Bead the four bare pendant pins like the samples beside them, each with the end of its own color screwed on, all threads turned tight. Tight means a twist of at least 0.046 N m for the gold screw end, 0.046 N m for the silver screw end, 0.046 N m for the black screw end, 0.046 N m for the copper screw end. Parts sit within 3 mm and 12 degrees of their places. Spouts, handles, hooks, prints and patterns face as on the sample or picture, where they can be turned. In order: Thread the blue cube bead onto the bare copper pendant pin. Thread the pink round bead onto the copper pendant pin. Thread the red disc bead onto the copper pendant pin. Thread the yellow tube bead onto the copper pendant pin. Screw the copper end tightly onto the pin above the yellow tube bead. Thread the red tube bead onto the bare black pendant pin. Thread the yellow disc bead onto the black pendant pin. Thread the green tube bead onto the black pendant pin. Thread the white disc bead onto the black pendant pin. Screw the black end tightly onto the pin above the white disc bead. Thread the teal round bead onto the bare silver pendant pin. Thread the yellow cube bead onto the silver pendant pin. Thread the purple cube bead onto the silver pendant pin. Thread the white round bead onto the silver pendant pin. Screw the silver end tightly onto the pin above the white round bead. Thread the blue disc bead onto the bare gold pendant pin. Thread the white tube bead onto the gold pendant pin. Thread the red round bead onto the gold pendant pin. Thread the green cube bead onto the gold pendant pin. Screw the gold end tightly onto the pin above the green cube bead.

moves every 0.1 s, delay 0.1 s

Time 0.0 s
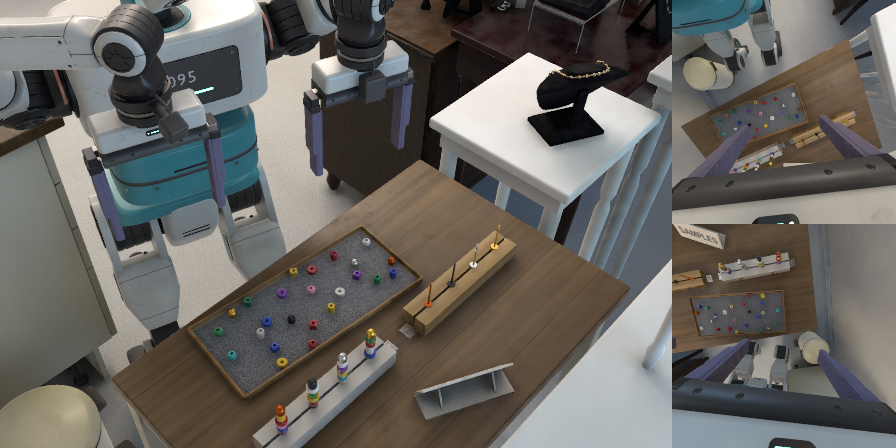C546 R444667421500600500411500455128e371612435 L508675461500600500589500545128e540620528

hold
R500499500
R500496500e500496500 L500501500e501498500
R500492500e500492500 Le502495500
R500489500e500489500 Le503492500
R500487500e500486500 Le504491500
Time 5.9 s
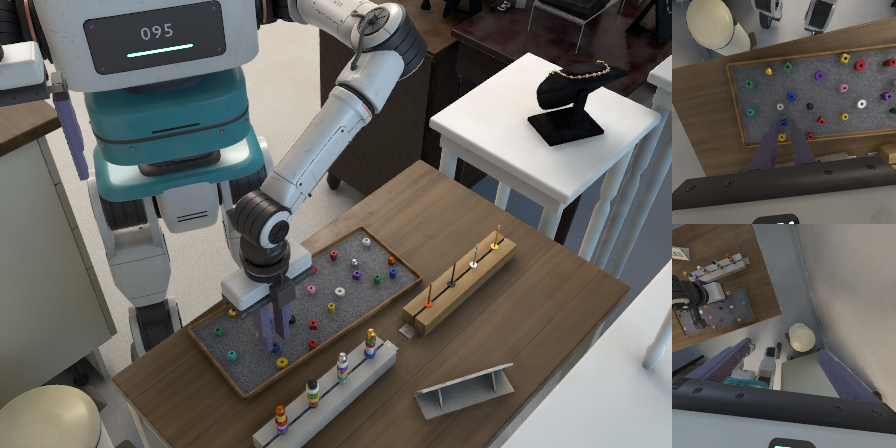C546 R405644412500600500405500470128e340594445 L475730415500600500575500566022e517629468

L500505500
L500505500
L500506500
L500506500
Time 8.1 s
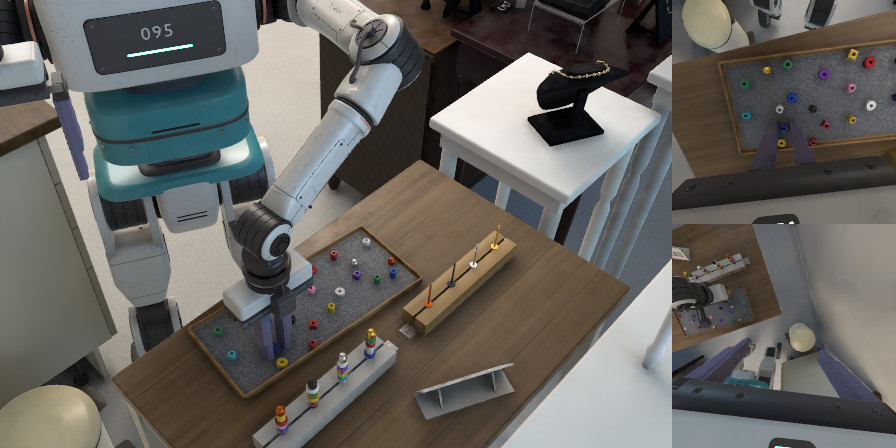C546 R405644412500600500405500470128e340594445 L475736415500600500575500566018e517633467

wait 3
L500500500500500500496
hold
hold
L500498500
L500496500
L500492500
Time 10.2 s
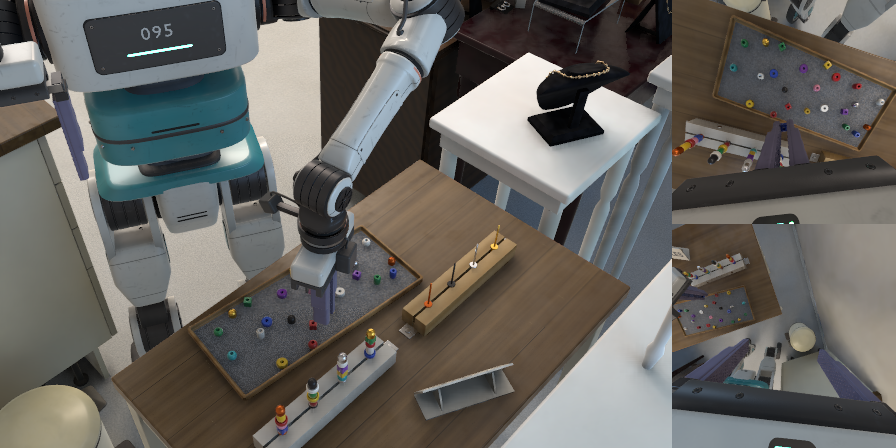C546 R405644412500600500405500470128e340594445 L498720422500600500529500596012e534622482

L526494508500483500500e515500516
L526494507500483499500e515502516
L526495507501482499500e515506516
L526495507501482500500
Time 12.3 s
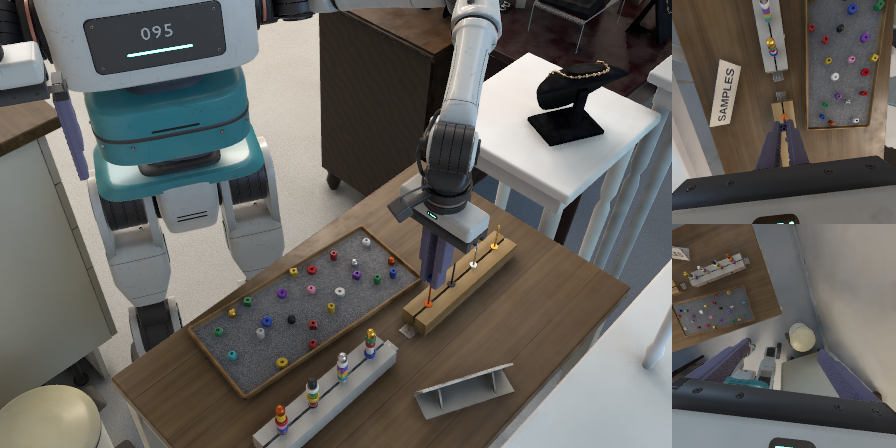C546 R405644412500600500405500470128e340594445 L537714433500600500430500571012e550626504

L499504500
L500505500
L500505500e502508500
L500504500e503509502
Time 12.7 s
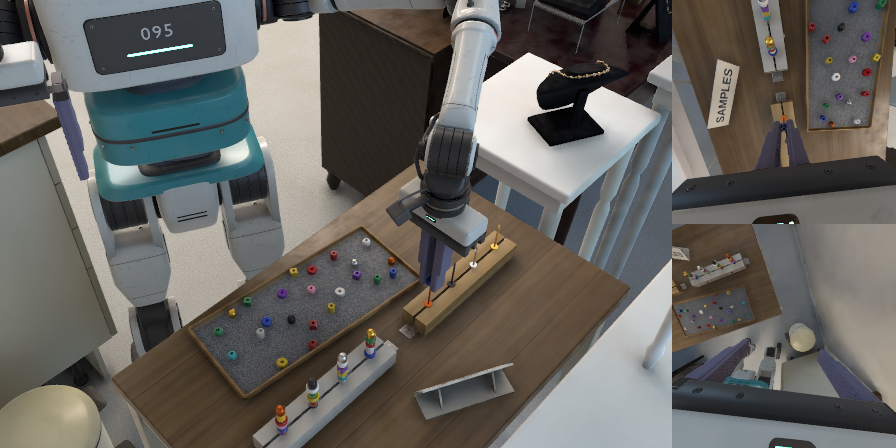C546 R405644412500600500405500470128e340594445 L537717433500600500430500571012e551628504

hold
hold
hold
L500505500
L500511500
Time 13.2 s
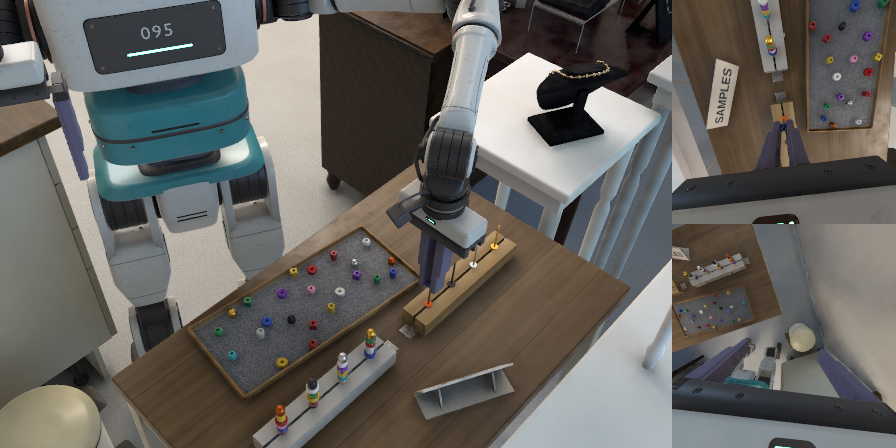C546 R405644412500600500405500470128e340594445 L537717433500600500430500571012e551630504

L500516500
L500518500
L500517500
L500515500
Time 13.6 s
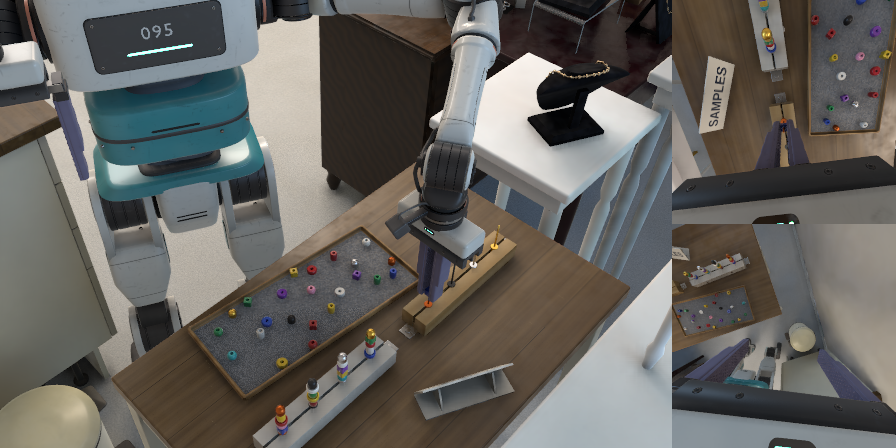C546 R405644412500600500405500470128e340594445 L537724433500600500430500571012e551633502

L500511500
L500506500
L500502500
hold
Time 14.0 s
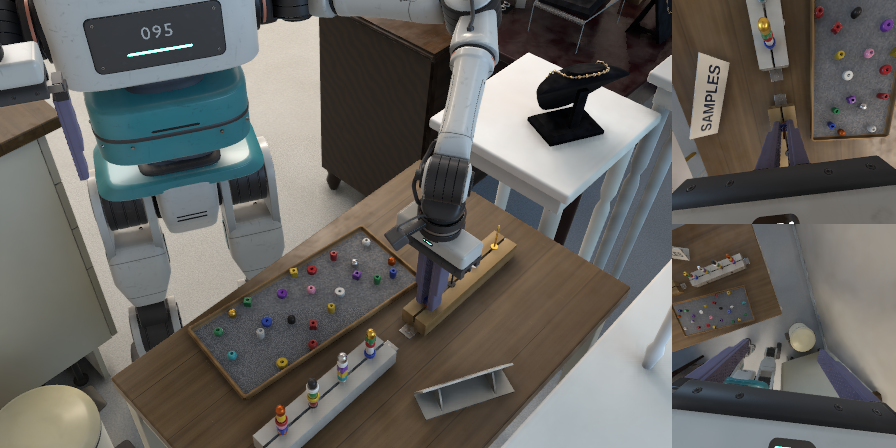C546 R405644412500600500405500470128e340594445 L537728433500600500430500571012e551634502

hold
L500500500500500500510
L500500500500500500506
hold
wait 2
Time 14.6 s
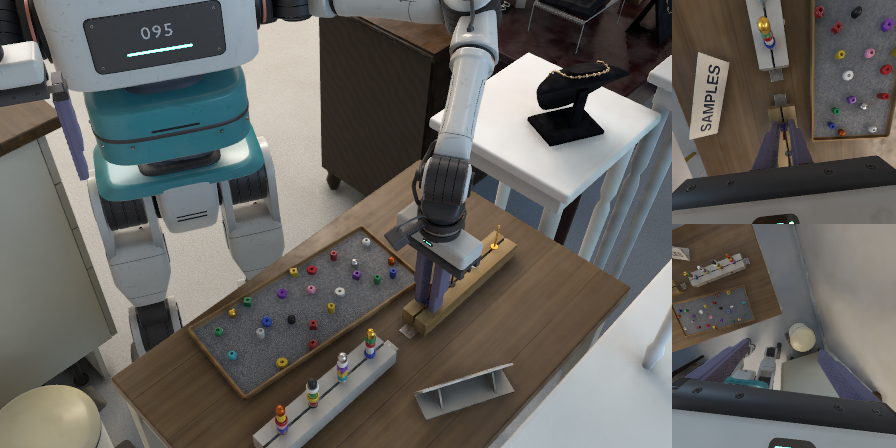C546 R405644412500600500405500470128e340594445 L537728433500600500430500571018e551634502

hold
L500497500
L500490500
L500479500500498500500
L500468500500494500500
L495467501500491500500
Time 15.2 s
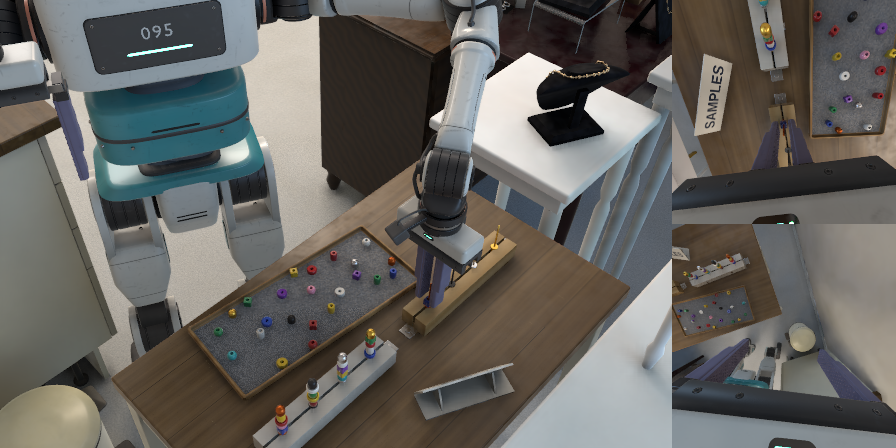C546 R405644412500600500405500470128e340594445 L537722433500600500428500570018e551631504

L487475503500488500500
L476488507500486500507e497488500
L462500510500485500500
L453509511501485500500
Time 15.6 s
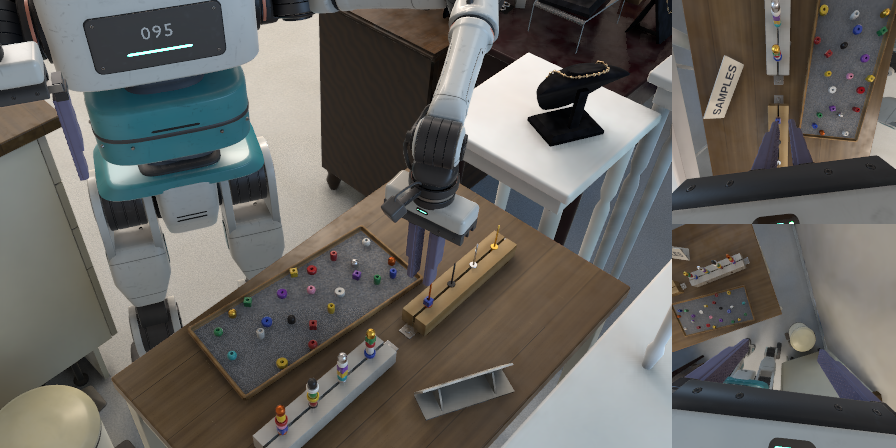C546 R405644412500600500405500470128e340594445 L529713435500600499416501554018e550626504

L451516512501485501500
L451520512500485501500
L452522512500485500500
L454522511500485500500
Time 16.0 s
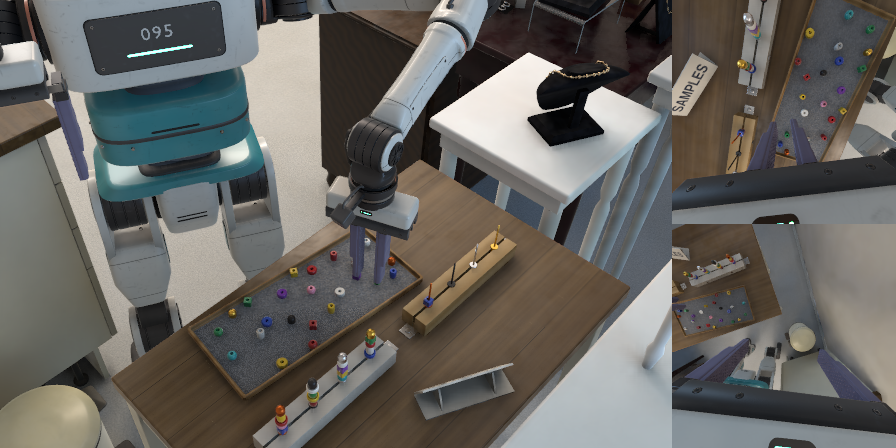C546 R405644412500600500405500470128e340594445 L507720440500600500406500534025e546626496

L458522510500485501500e486503477
L467518508500486501500e487501481
L479513506500489501500
L490508503500493501500
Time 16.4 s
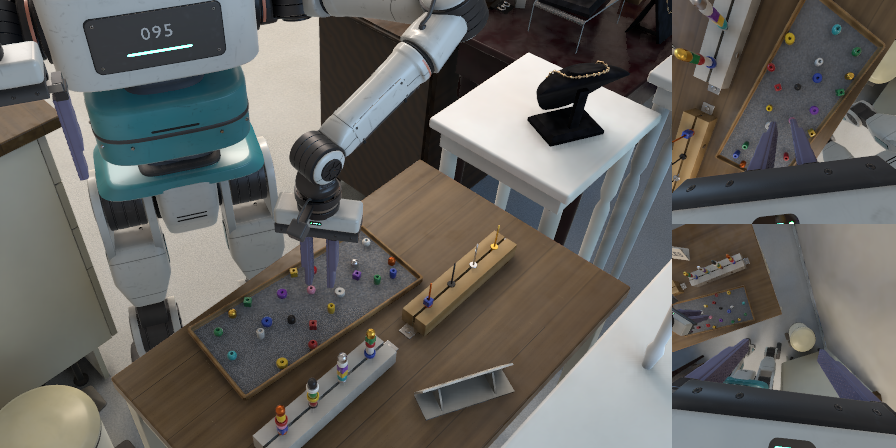C546 R405644412500600500405500470128e340594445 L490729444500600500401500513025e541628488

hold
L499500500
hold
L500500500
L501501500
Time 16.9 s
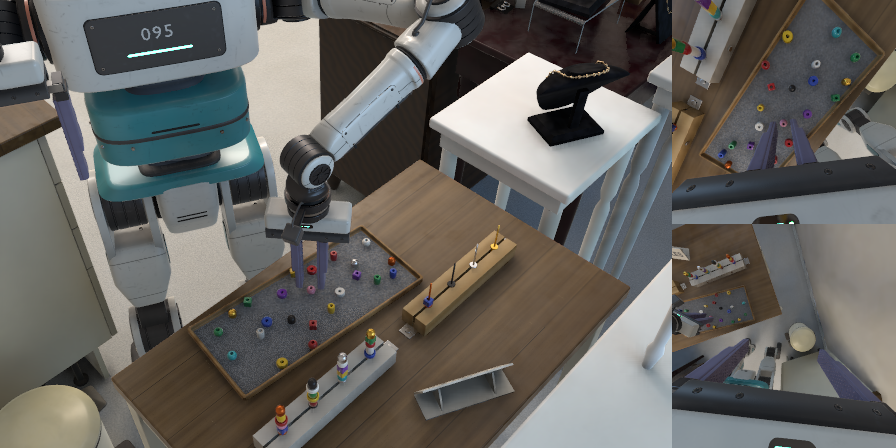C546 R405644412500600500405500470128e340594445 L489730445499600500400499509025e540628487

L501504499
L500507499
L500510500
L500510500
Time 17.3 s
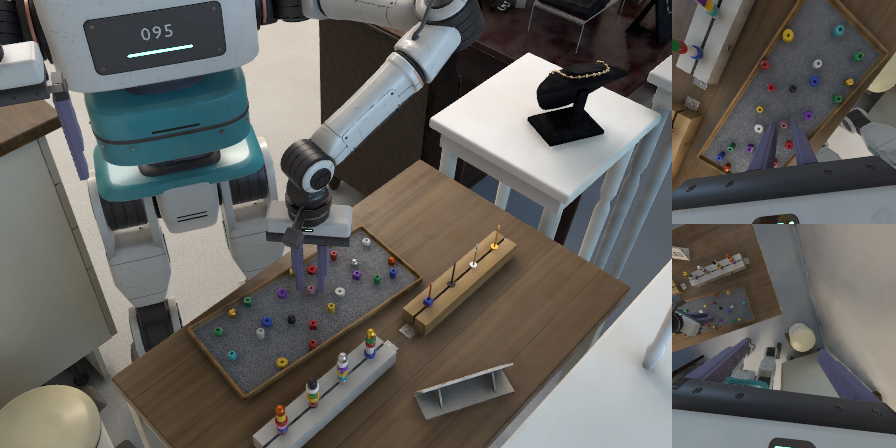C546 R405644412500600500405500470128e340594445 L489733445499600500400499509025e540630486

L500508500
L500505500
hold
hold
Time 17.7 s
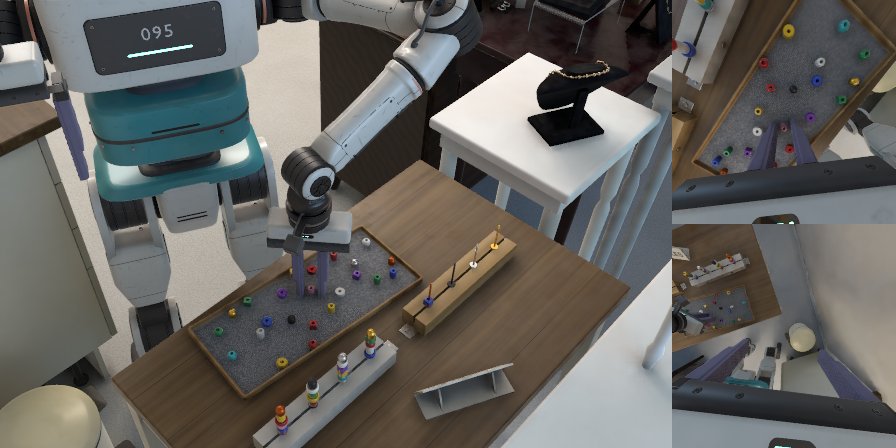C546 R405644412500600500405500470128e340594445 L489736445499600500400499509025e540631486

L500499500500500499485
hold
hold
hold
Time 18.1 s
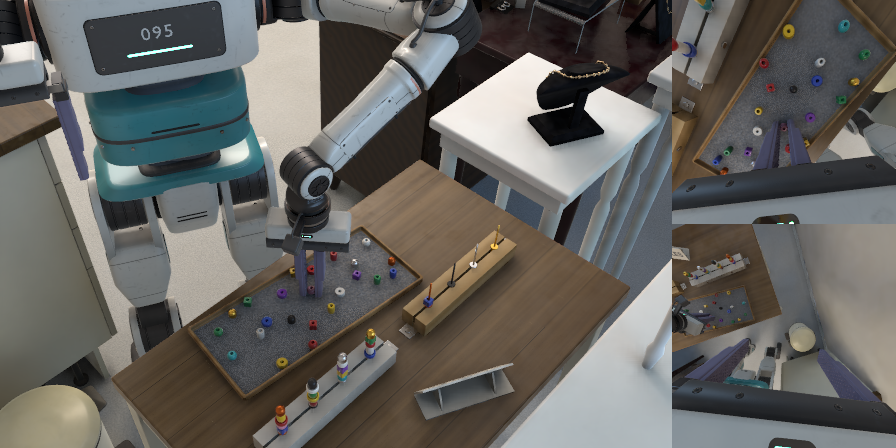C546 R405644412500600500405500470128e340594445 L489736445500600500400500509014e540631485

hold
L500500500500500500495
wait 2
L500494500
L501487500500499500500
L507481498500496500500
L516478496500492500500
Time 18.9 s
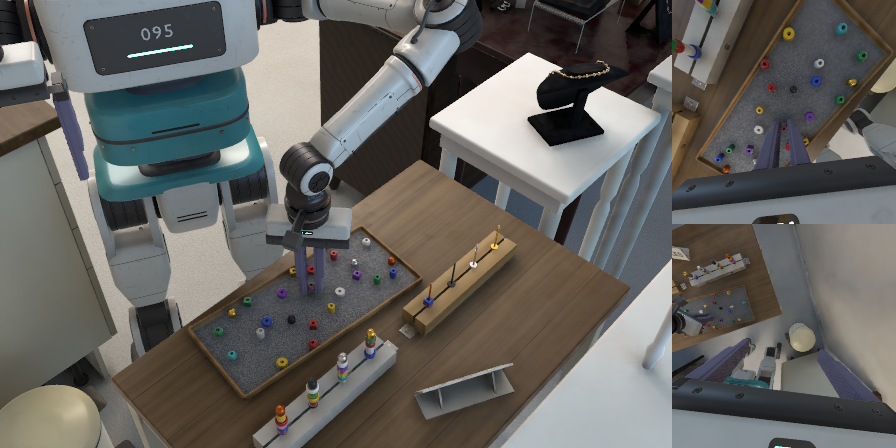C546 R405644412500600500405500470128e340594445 L489732444500600500400500507014e541628487

L530477493500489501500
L541478490500486500500
L546480489500484500500e512493522
L548481488500484500500
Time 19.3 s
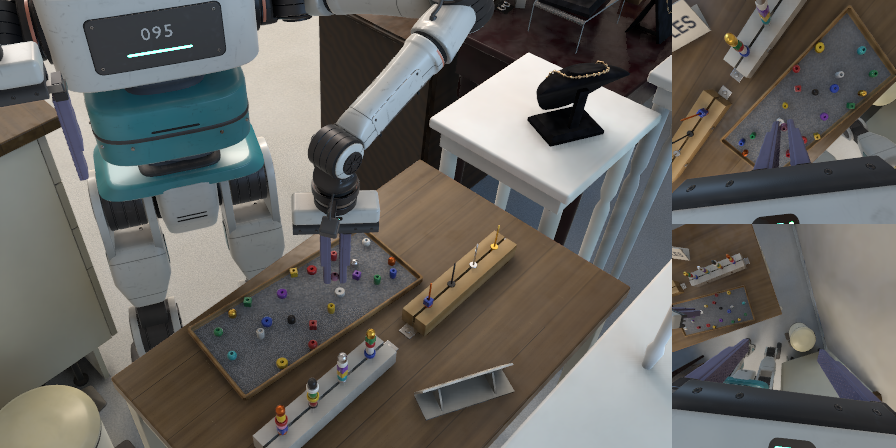C546 R405644412500600500405500470128e340594445 L504722441499600500401499489014e547625498

L549483488500485499500
L549486488500485499500
L546489488500484499500
L541493489500485499500
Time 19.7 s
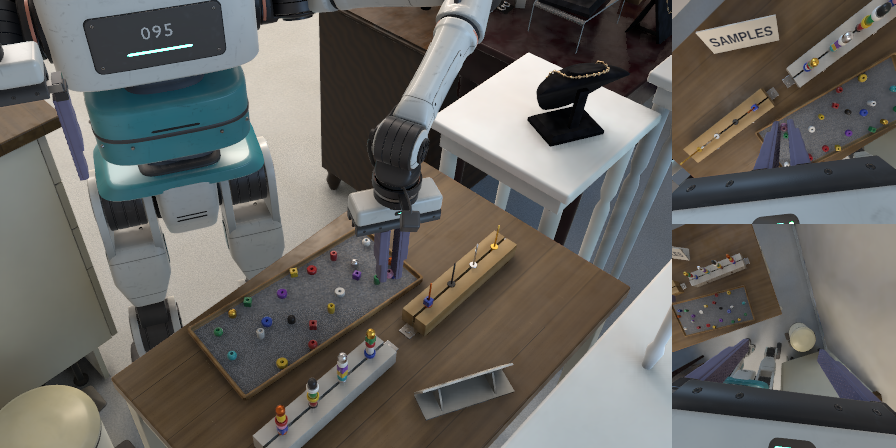C546 R405644412500600500405500470128e340594445 L526714436499600500406499465014e550625504

L529498493500488499500
L517502496500491500500
L508503498500495499500
hold
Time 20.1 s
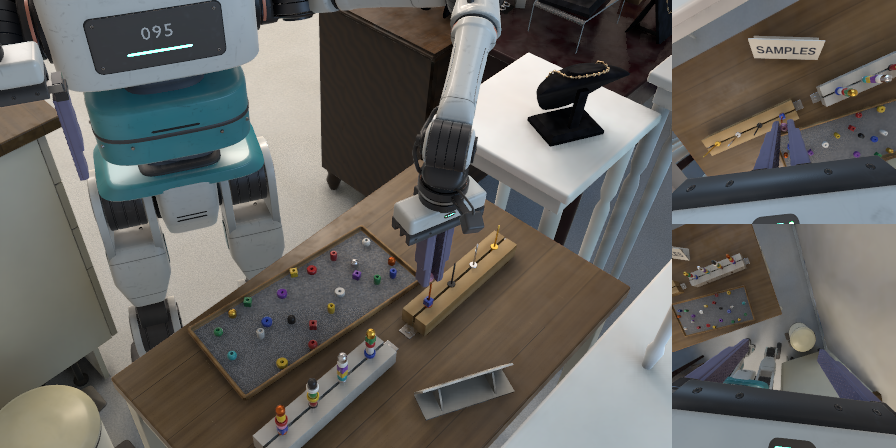C546 R405644412500600500405500470128e340594445 L537714433500600500414499449014e551627504

hold
hold
L499501500
L499503500
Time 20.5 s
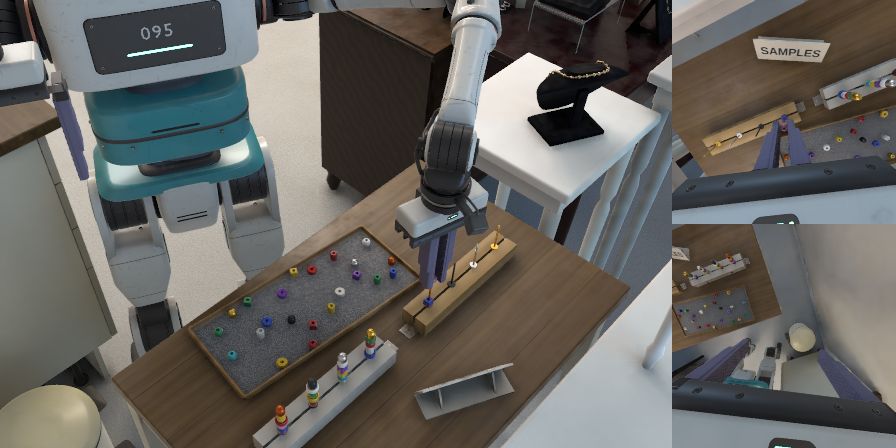C546 R405644412500600500405500470128e340594445 L537714433501600500414500449014e550626504

L500505501
L500507501e502509500
L500509500
L500511500
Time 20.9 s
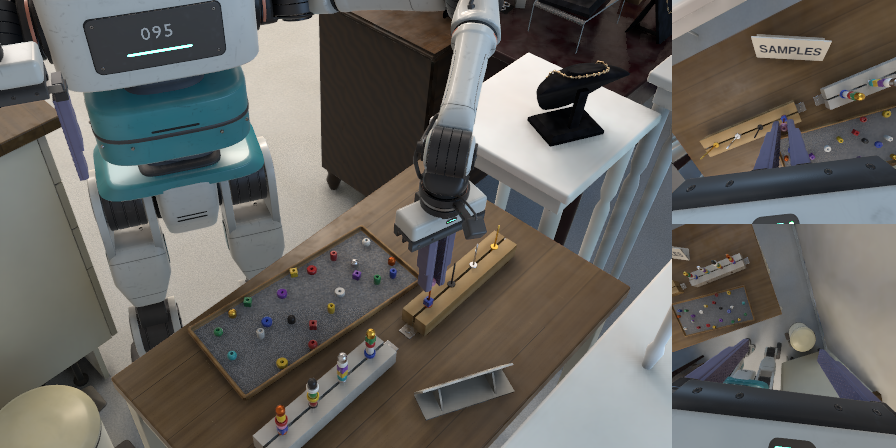C546 R405644412500600500405500470128e340594445 L537717433500600500414500449014e551629504

L500511499
L500512500
L500512500
L500512500
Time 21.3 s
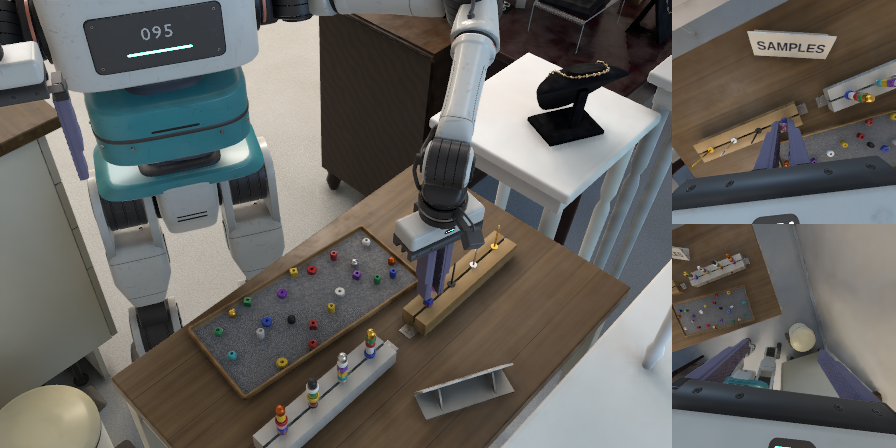C546 R405644412500600500405500470128e340594445 L537723433500600500414500449014e551631503

L500509500
L500505500
L500502500
hold
hold
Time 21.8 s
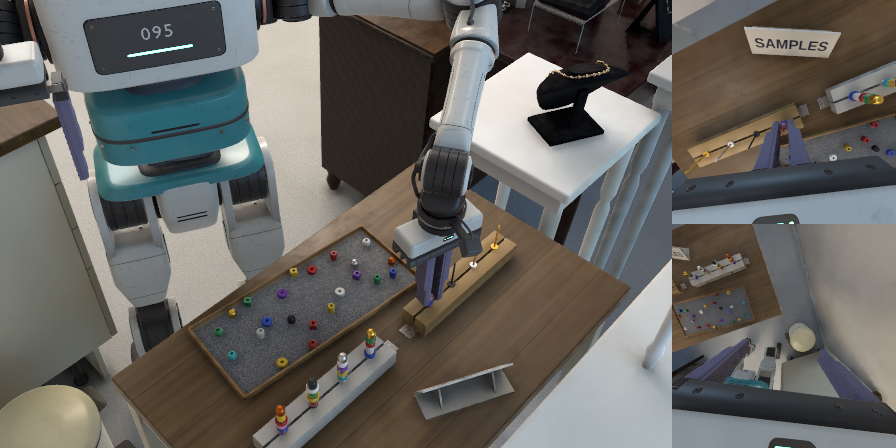C546 R405644412500600500405500470128e340594445 L537725433501600500414500449014e551632502

L500501500500500501510
L500501500500500501507
hold
hold
hold
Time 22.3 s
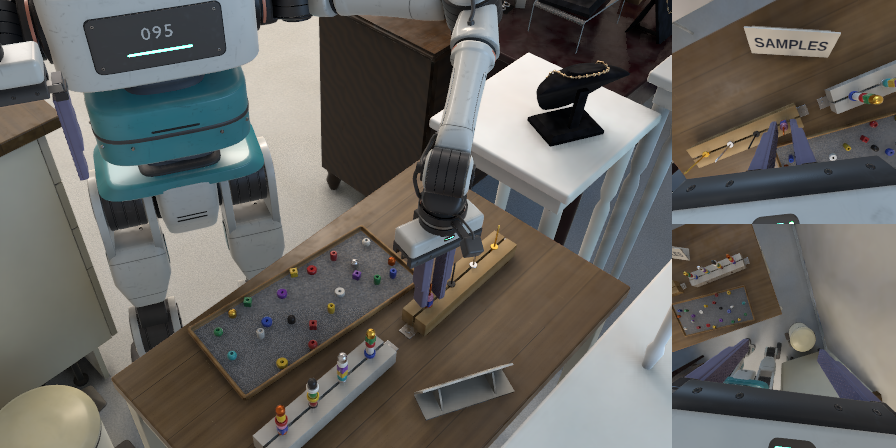C546 R405644412500600500405500470128e340594445 L537725433500600500414500449023e551633503

hold
L500497500
L500490500
L500481500500498500500
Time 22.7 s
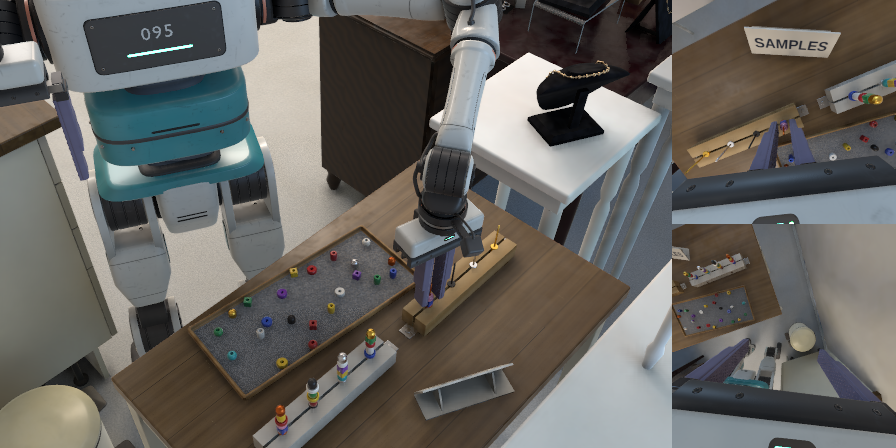C546 R405644412500600500405500470128e340594445 L537723433500600500414499449021e551632503

L500472500500496500500
L492473504500494500506
L480482509500491500500
L469494515501489500500
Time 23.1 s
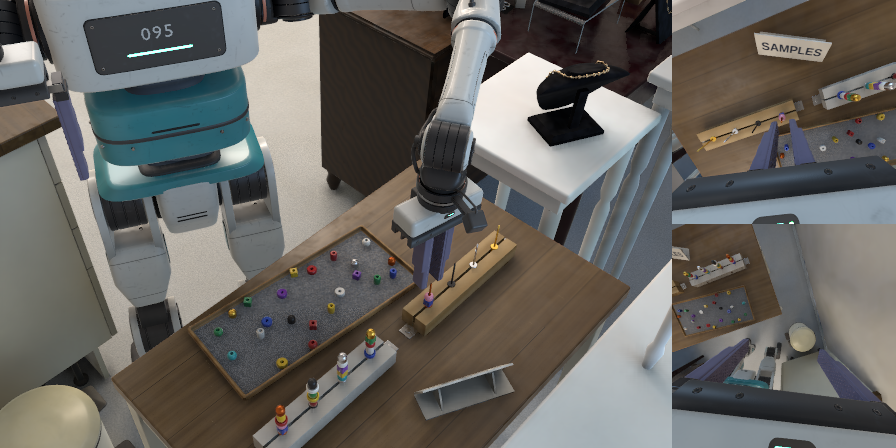C546 R405644412500600500405500470128e340594445 L533713435500600499419499441021e552628506

L460505520501489500500e499493501
L456513522500490500500e498495498
L455516522500490500500e497498494
L455519522500489500500e495500489
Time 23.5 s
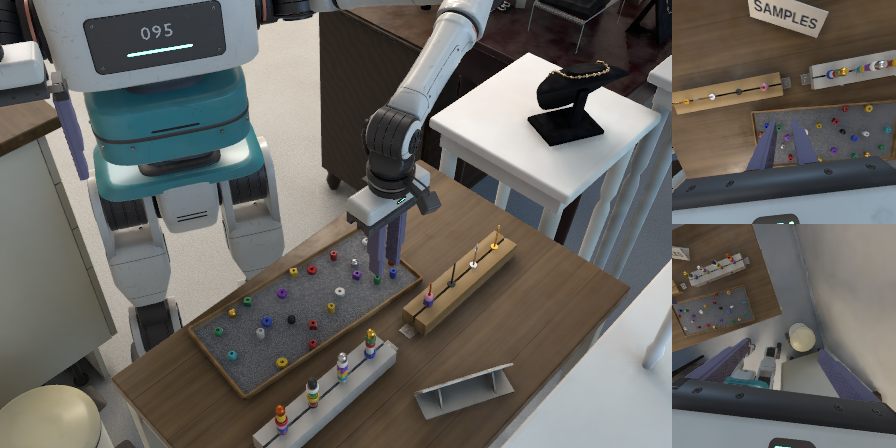C546 R405644412500600500405500470128e340594445 L514717444501600499430500429027e551626505

L455521522500489501500
L458521521501489501500
L461521518501489501500
L469518514500490501500
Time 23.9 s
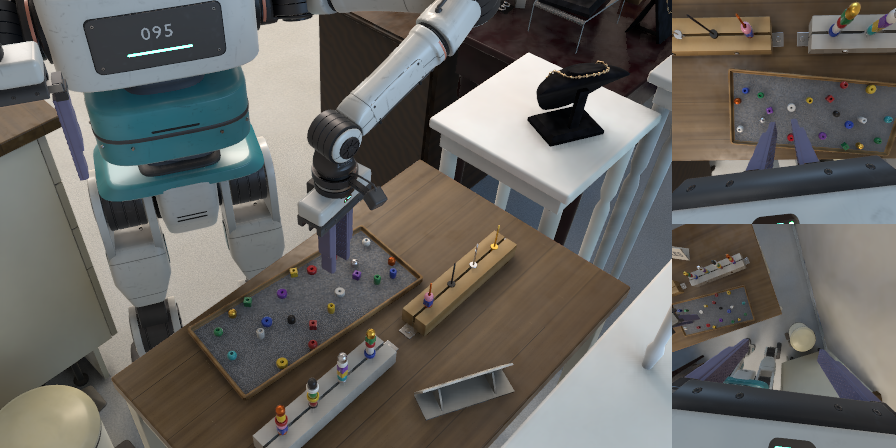C546 R405644412500600500405500470128e340594445 L495727453501600500443500418027e547627497

L481512510500492501500
L490507505500495500500
L496503502500498500500
hold
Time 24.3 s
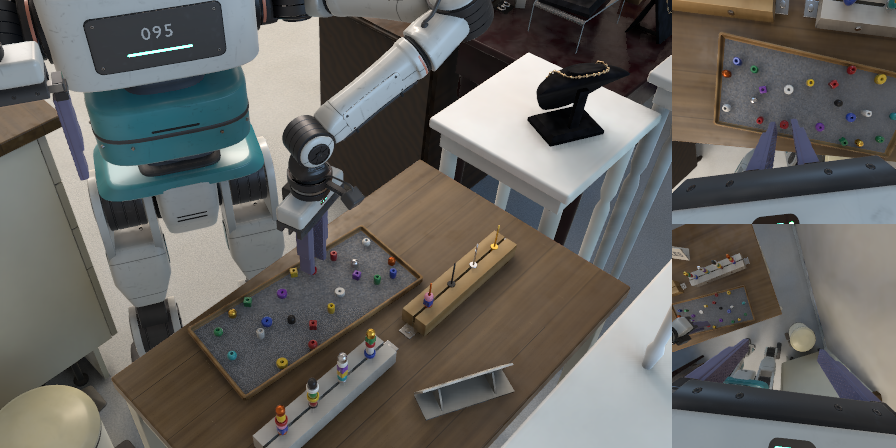C546 R405644412500600500405500470128e340594445 L489730456501600500450500414027e545629493

hold
hold
L501502499
L501505499
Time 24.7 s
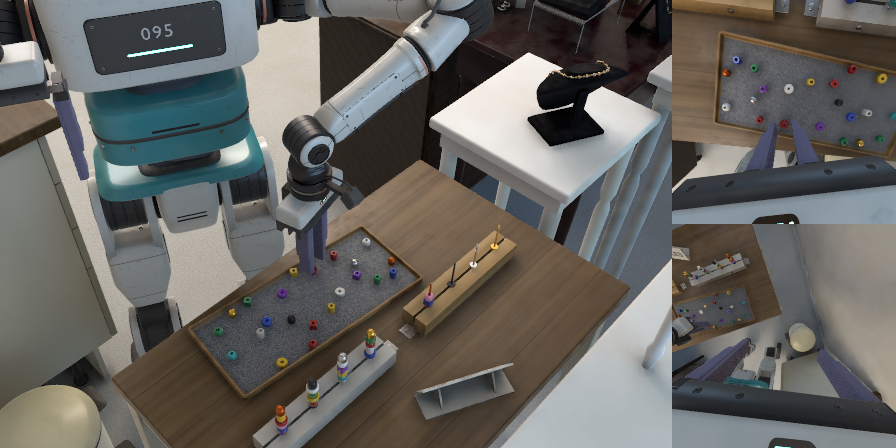C546 R405644412500600500405500470128e340594445 L490731456500600500450500414027e545629493

L500509500
L500511500
L500509500
L500506500
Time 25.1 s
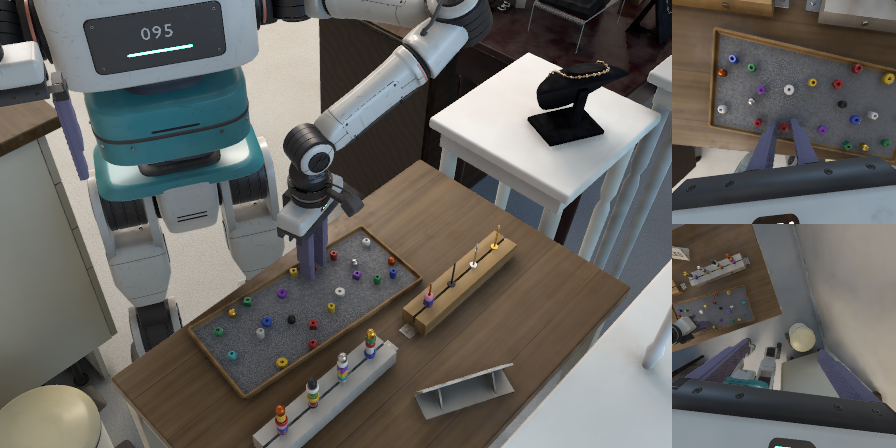C546 R405644412500600500405500470128e340594445 L490735456500600500450500414027e545631492

L500503500
hold
hold
L500500500500500500484
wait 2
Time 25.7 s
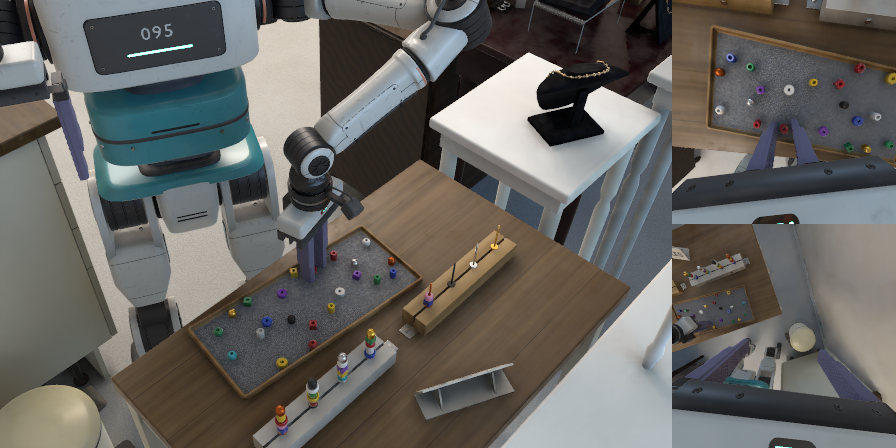C546 R405644412500600500405500470128e340594445 L490736456500600500450500414027e545632491

hold
hold
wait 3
L500494500
L502486499e502490505
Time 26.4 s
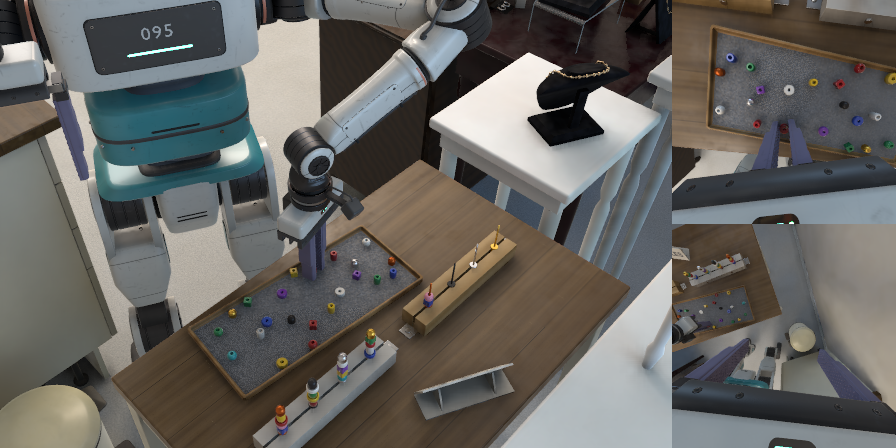C546 R405644412500600500405500470128e340594445 L490735456500600500450500414017e545631492

L509477496500496500500e505486512
L519471491500492500500e508486518
L532473485500489500500e510490522
L541478480500487500500
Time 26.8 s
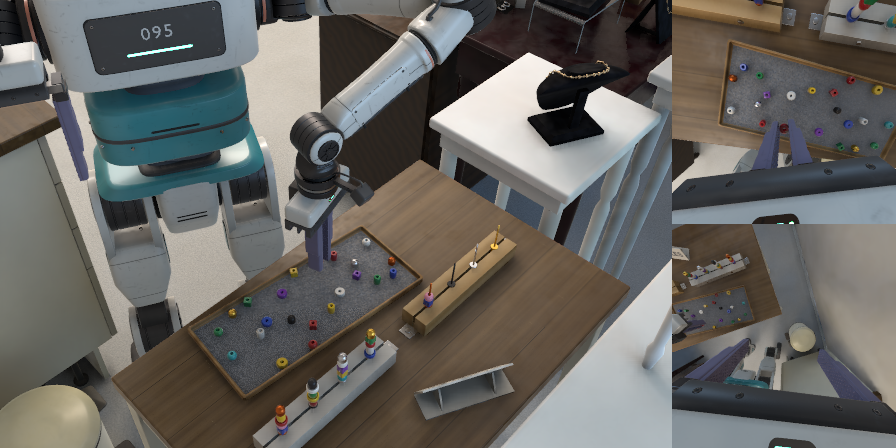C546 R405644412500600500405500470128e340594445 L496724453500600499457499410017e548626499

L545482479501485500500
L547485478500485500500
L548488477500485499500
L547490477500485499500
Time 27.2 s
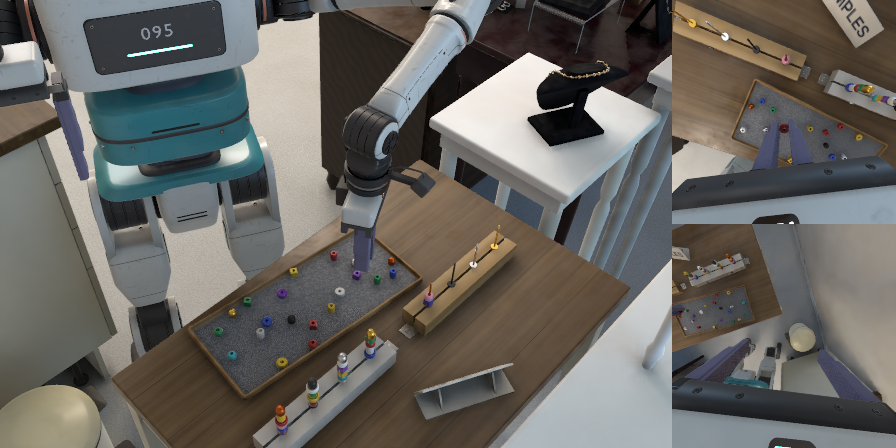C546 R405644412500600500405500470128e340594445 L516717443499600500478500402017e551626506

L544493478500485499500
L540495481500486499500
L529498486499488499500
L517500492499491499500
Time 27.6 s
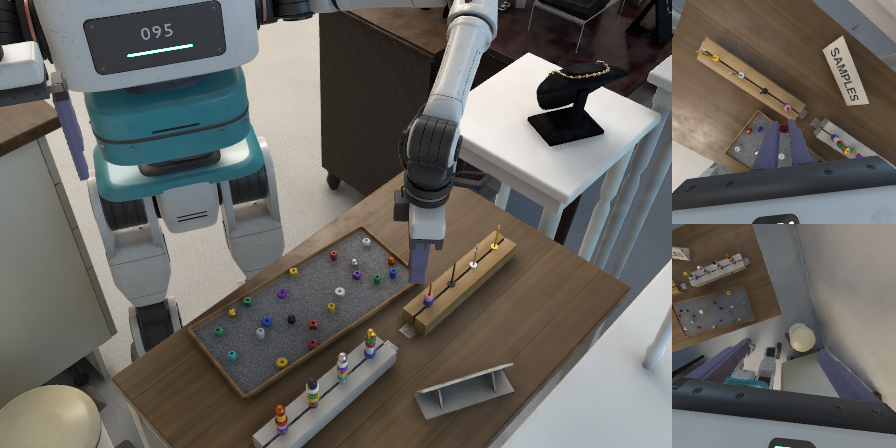C546 R405644412500600500405500470128e340594445 L535714434499600501501501400017e551627505

L508500496
hold
hold
hold
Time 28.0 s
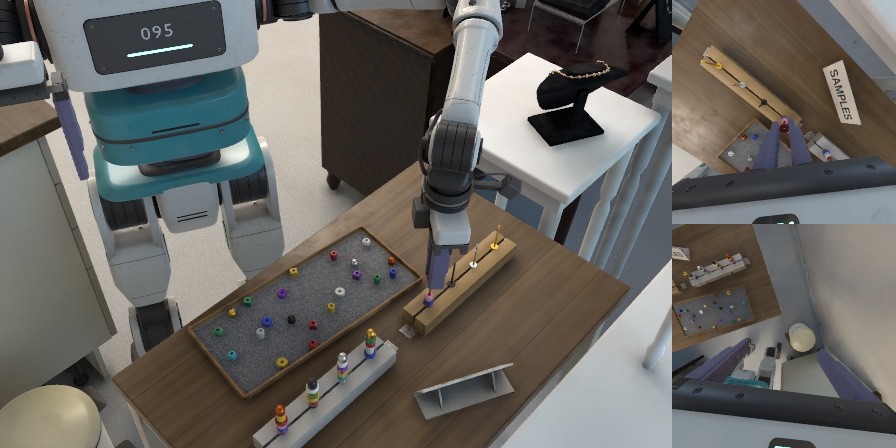C546 R405644412500600500405500470128e340594445 L538714433500600500506500400017e551628505

L499502500e499497499
L499504500
L500505500
L500507501
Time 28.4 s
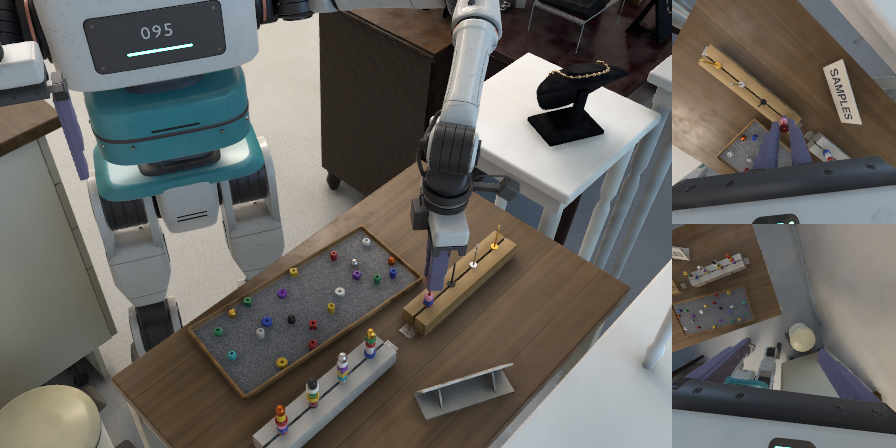C546 R405644412500600500405500470128e340593445 L538715433500600500506500400017e551627504

L500509500
L500511500
L500511500
L500511500
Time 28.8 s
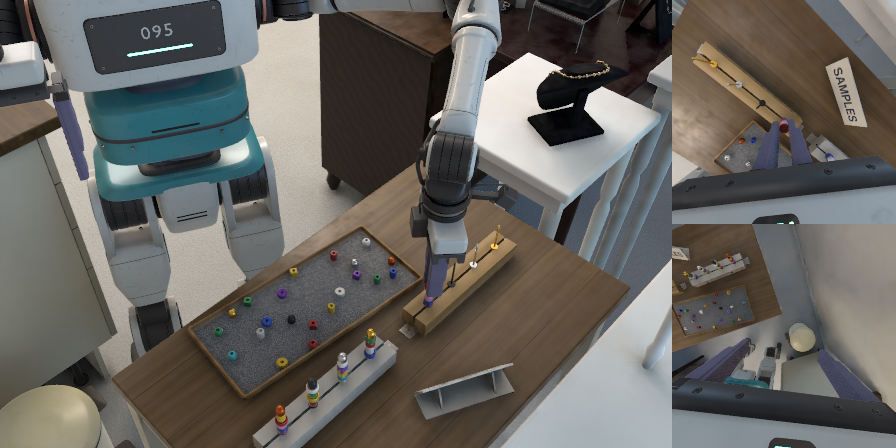C546 R405644412500600500405500470128e340593445 L538720433500600500506500400017e551629503

L500508500
L500505500
hold
L500501500
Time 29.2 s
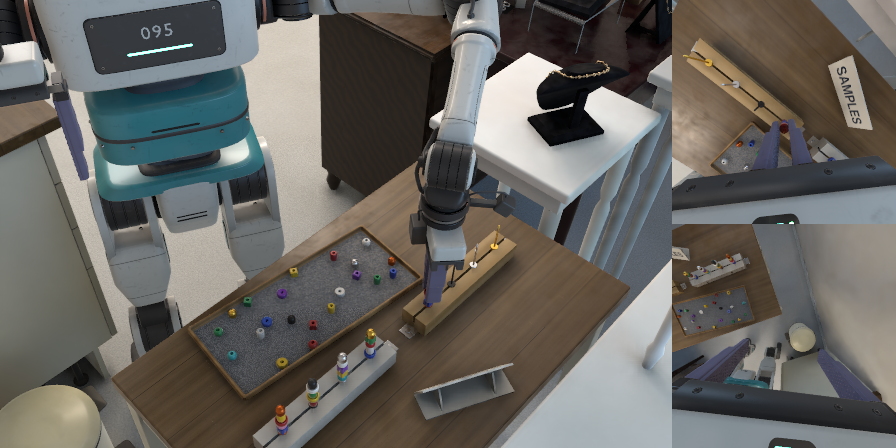C546 R405644412500600500405500470128e340593445 L538722433500600500506500400017e551630503

hold
hold
L500500500500500500510
L500500500500500500508
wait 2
L500497500
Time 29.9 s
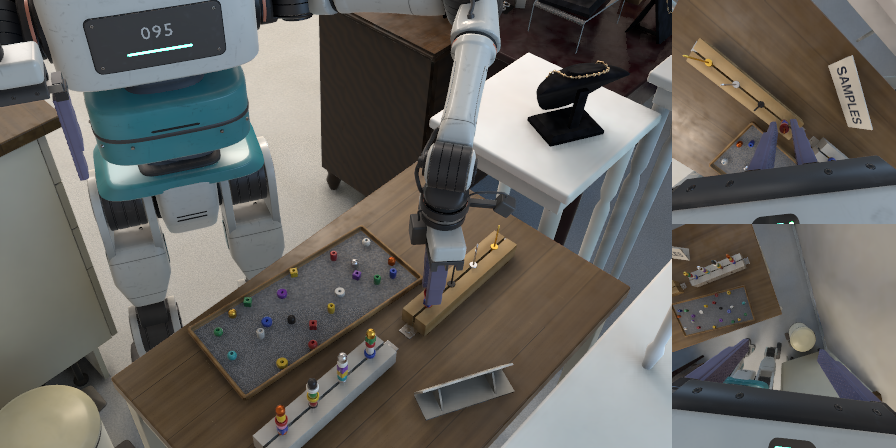C546 R405644412500600500405500470128e340593445 L538723433500600500506500400025e551630503

L500491500
L498483500
L494476501
L484478501500499500500
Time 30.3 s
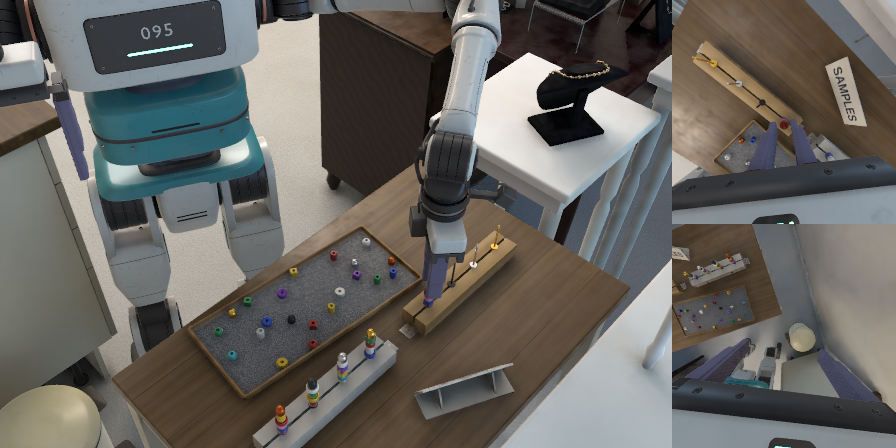C546 R405644412500600500405500470128e340593445 L537715433500600500506500400025e551627504

L470488501
L460501501501499500497e492492488
L456513501501498500500
L455521502500497500500
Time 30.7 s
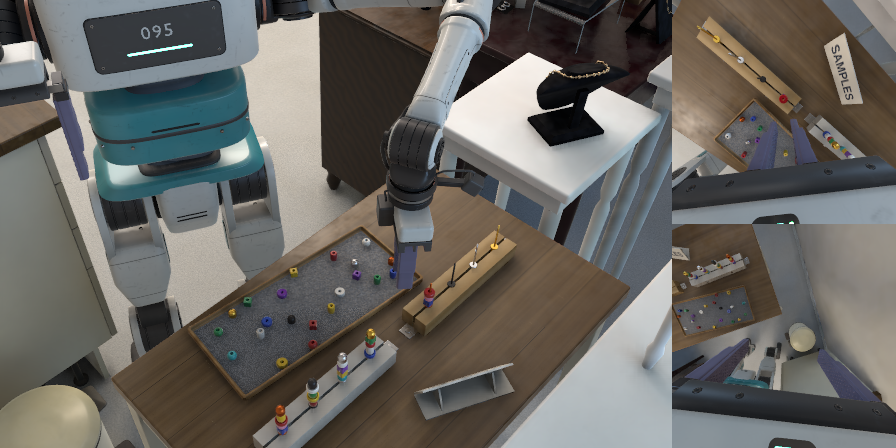C546 R405644412500600500405500470128e340594445 L521715433501600500509500400022e548624499

L456525502
L459526502500498501500
L464525502500497501500
L473521501
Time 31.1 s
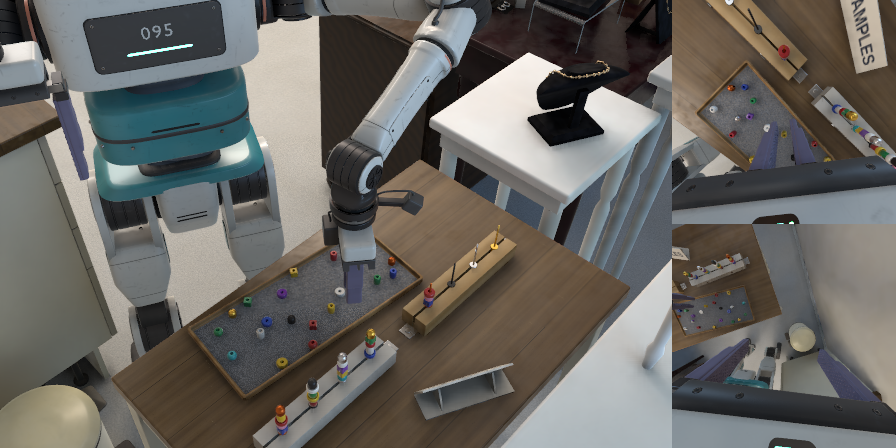C546 R405644412500600500405500470128e340594445 L502726434501600500513500401022e542628489

L483515501500498501500
L491508500
L497503500
hold
